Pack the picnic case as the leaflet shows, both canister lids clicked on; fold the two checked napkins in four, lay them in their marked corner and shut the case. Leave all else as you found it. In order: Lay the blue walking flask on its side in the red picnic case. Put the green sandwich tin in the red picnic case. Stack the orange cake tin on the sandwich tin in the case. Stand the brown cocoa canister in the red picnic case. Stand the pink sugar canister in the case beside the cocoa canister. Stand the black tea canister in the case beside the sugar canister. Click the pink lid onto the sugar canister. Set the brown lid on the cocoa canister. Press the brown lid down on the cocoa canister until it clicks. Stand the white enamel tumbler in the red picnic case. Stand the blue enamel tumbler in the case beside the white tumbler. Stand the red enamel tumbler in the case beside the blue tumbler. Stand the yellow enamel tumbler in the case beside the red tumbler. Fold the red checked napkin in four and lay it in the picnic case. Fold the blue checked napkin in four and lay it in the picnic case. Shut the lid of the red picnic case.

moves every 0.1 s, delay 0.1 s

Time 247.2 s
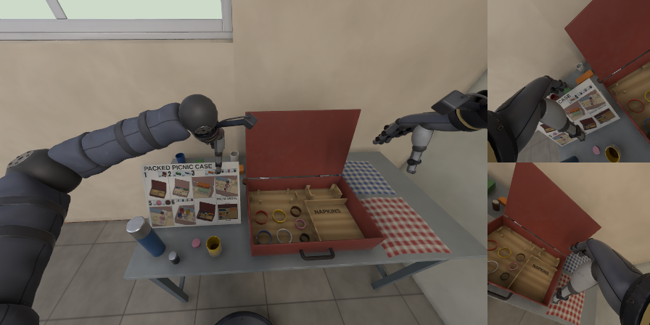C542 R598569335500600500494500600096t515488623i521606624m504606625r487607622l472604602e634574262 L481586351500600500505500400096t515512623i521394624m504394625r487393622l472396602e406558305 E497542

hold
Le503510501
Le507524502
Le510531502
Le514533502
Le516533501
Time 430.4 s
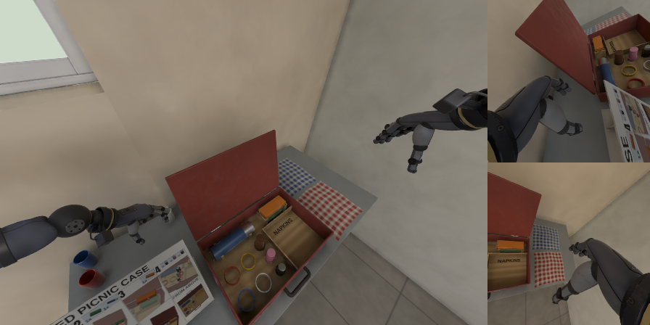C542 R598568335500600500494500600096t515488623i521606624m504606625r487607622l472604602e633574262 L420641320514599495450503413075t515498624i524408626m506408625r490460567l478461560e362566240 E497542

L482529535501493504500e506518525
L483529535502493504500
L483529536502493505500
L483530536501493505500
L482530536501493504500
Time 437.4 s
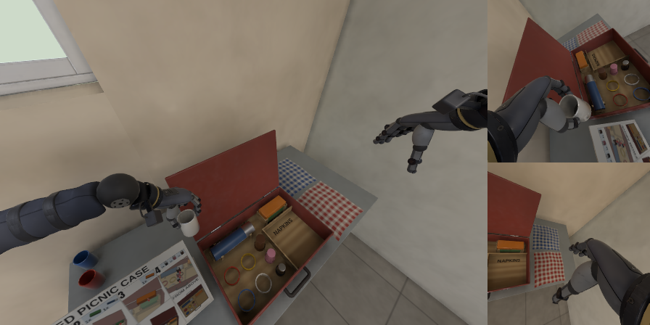C542 R598568334500600500494500600096t515488623i521606624m504606625r487607622l472604602e633574262 L458621317503599490435494424047t515485624i524423625m506423625r490458556l478459551e370573264 E497542

L542527489
L539531486502498500500
L537532484503497501500
L536533483503497501500
L536533483503497500500e532533511
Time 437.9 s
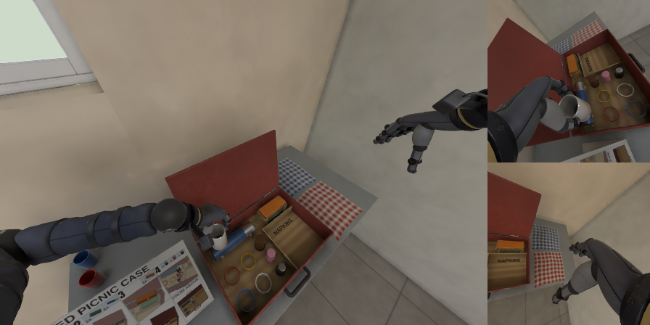C542 R598568334500600500494500600096t515488623i521606624m504606625r487607622l472604602e633574262 L483638310501600492438494422047t515485624i524423625m506423625r490458556l478459551e389594280 E497542

L535533483502497500500
L535533484502497501500
L536533484503497501500
L536533483503497500500
L536533483503497500500
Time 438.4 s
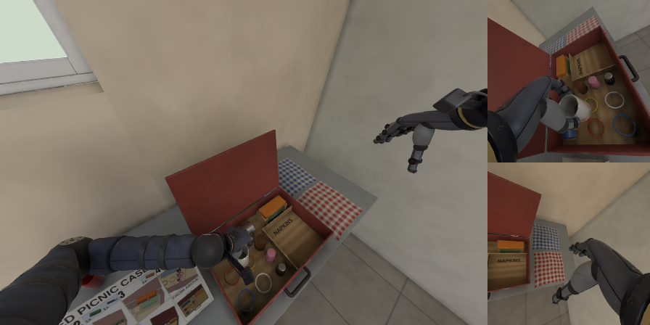C542 R598568334500600500494500600096t515488623i521606624m504606625r487607622l472604602e633574262 L502656302501600496442497418047t515485624i524423625m506423625r490458556l478459551e408612281 E497542

L534533484502498501500e537526492
L531533485502498501500e535522492
L525534487502498500500e528518489
L517534490e519514488
L510529493e512510490
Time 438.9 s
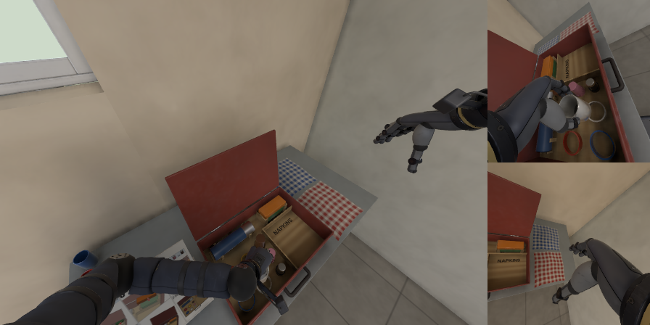C542 R598568335500600500494500600096t515488623i521606624m504606625r487607622l472604602e633574262 L518675294500600500446499416047t515485624i524423625m506423625r490458556l478459551e424623276 E497542

L505521495
L502512497
hold
hold
hold
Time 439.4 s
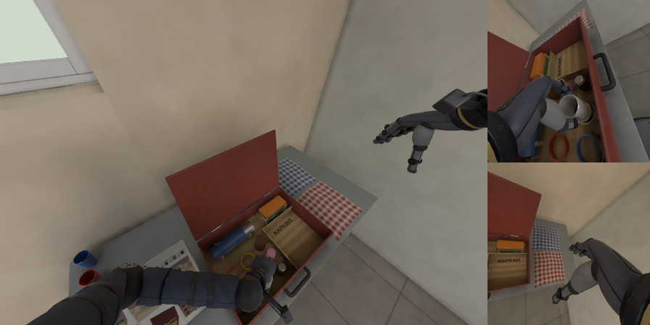C542 R598568335500600500494500600096t515488623i521606624m504606625r487607622l472604602e633574262 L521683292500600500446500416047t515485624i524423625m506423625r490458556l478459551e426625274 E497542

hold
L499500500
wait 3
L500501499500500501500
L500503498501500501500
L500504498502500501500
L500505499
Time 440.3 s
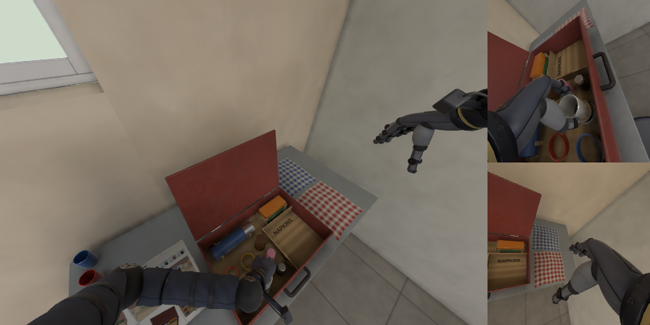C542 R598568335500600500494500600096t515488623i521606624m504606625r487607622l472604602e633574262 L521684292499600501446500416047t515485624i524423625m506423625r490458556l478459551e427626273 E497542

L500505500
L500505500
L500505500
L500505500
L499505500
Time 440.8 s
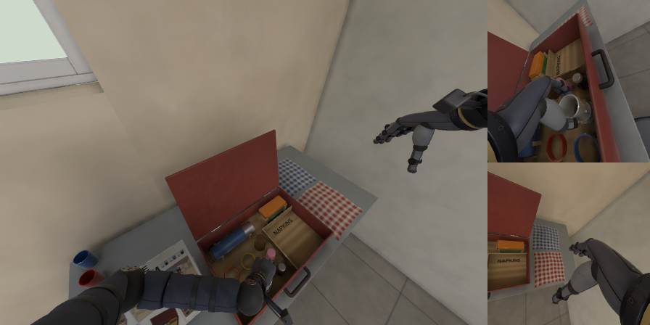C542 R598568335500600500494500600096t515488623i521606624m504606625r487607622l472604602e633574262 L521687292499600501446500416047t515485624i524423625m506423625r490458556l478459551e427627272 E497542

L500505500
L500506500
L500506500
L499504500
hold
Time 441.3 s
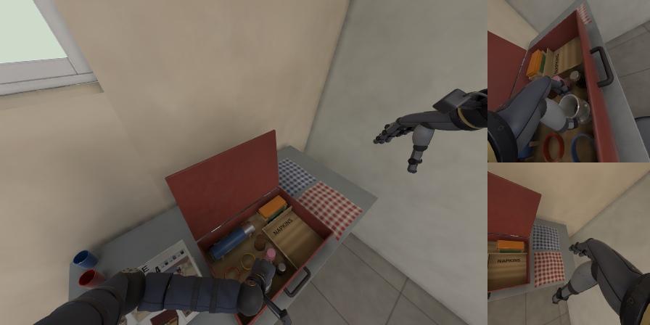C542 R598568335500600500494500600096t515488623i521606624m504606625r487607622l472604602e633574262 L521690292499600502446501416047t515485624i524423625m506423625r490458556l478459551e428627272 E497542

hold
Lt500489499i500505500m500506499
Lt500501500i500501500m500501500
Lt500502500i500499500m500499500
Lt500502500i500497500m500497500
Lt500503500i500496500m500496500
Lt500507500i500492500m500492500r500501502l500501501
L500500500t500506500i500493500r500501506l501503503
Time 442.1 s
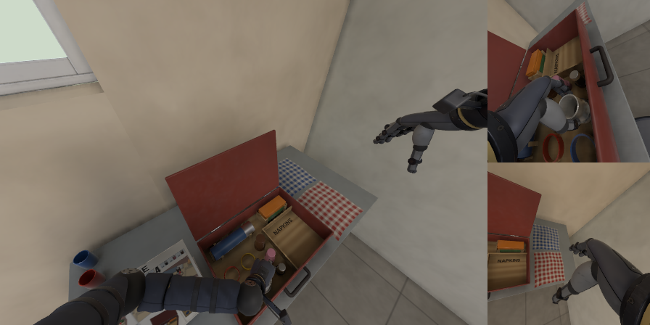C542 R598568335500600500494500600096t515488623i521606624m504606625r487607622l472604602e633574262 L520690292499600501446500416053t515488624i524420625m506419625r490458556l478459551e428627272 E497542

Lr500500505l501501505
Lr500500503l501501503
Li500499500r500500502l500500502
Lr500500502l500500502
Lr500500502
Lr500500502l501500502
Lr500500502
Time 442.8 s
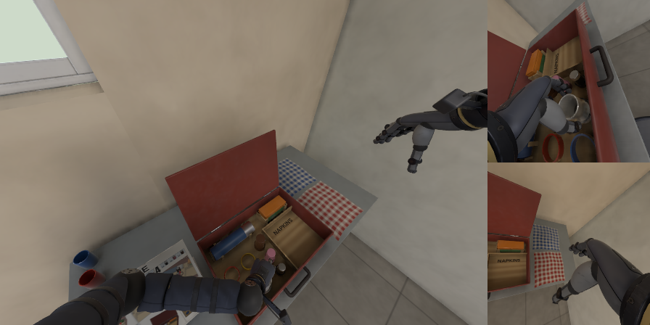C542 R598568335500600500494500600096t515488623i521606624m504606625r487607622l472604602e633574262 L521690292499600501446500416066t515494624i524413625m506413625r490459564l478461557e428627272 E497542

Ll501500502
L500493500t500503500i500496500m500496500r500501501
L499481501r500501501l500500501e498495508
L491470504499500500500e489490512
L479463507498500500500e477485513
L469462510497501499500e466480512
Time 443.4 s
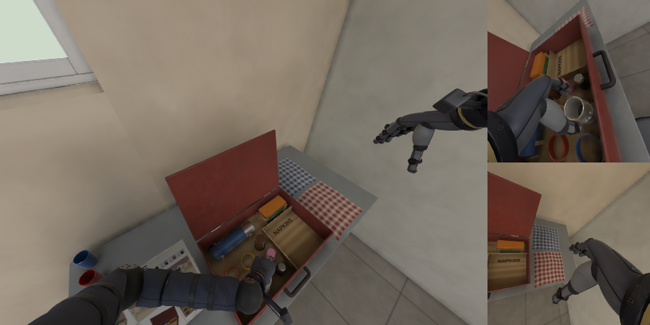C542 R598568335500600500494500600096t515488623i521606624m504606625r487607622l472604602e633574262 L519683293499600501446500416072t515497624i524409625m506409625r490460566l479461559e425625274 E497542

L462464512496501499500e460475510
L458466513496501499500
L458467514496501499500
L459468513496501500500
L459467513496501500500
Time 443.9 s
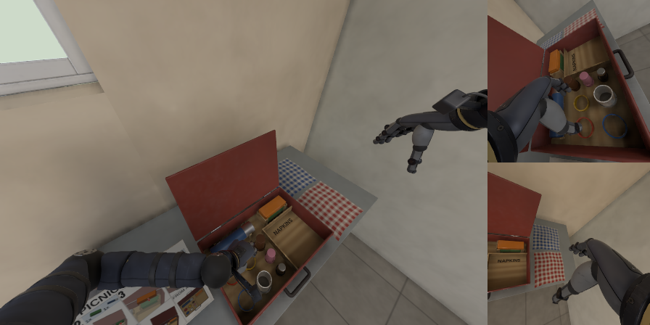C542 R598568335500600500494500600096t515488623i521606624m504606625r487607622l472604602e634574262 L497662300501600494444496417073t515497624i524409625m506409625r490460566l479461559e400609278 E497542

L459467514496502499500e459460497
L458467514496501499500e460457494
L458467513495501499500
L457468513496501499500
L456470512497500500500
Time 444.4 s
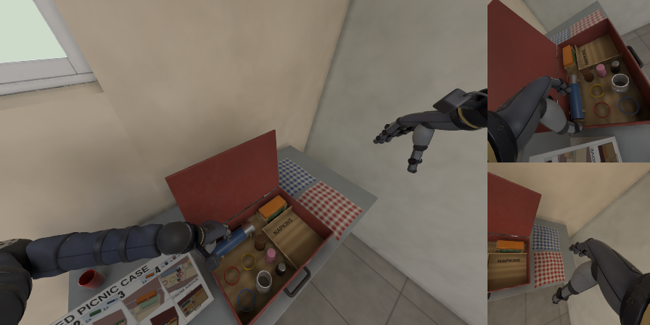C542 R598568335500600500494500600096t515488623i521606624m504606625r487607622l472604602e634574262 L475644306502599487442490419073t515497624i524409625m506409625r490460566l479461559e379586272 E497542

L454473509497498500500
L452478507498496500500
L449483505500494501500
L447488501501492502500
L447492499502491502500
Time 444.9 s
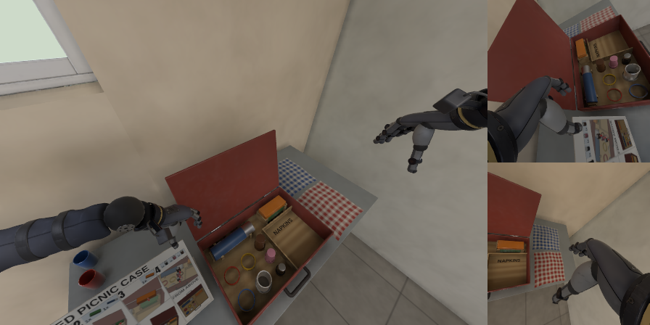C542 R598568335500600500494500600096t515488623i521606624m504606625r487607622l472604602e633574262 L448631310503599485448488415073t515497624i524409625m506409625r490460566l479461559e365570252 E497542

L446497497503489502500
L446500495503488503500
L446503495503487503500
L447505496504485503500
L449508496503483503500
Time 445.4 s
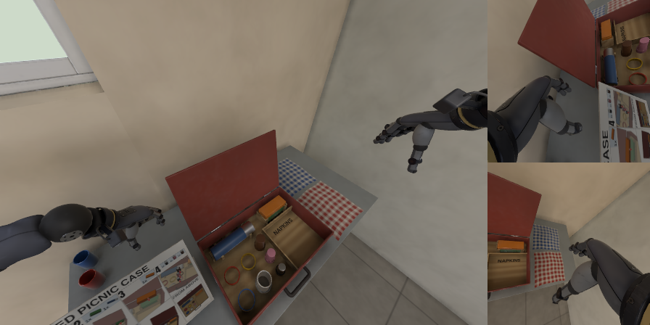C542 R598568335500600500494500600096t515488623i521606624m504606625r487607622l472604602e633574262 L419631309501600491469492405073t515497624i524409625m506409625r490460566l479461559e362557229 E497542

L452510497503482502500
L456512498503481502500
L460513498502481502500
L464513498501481501500
L466513499501481501500e500502495
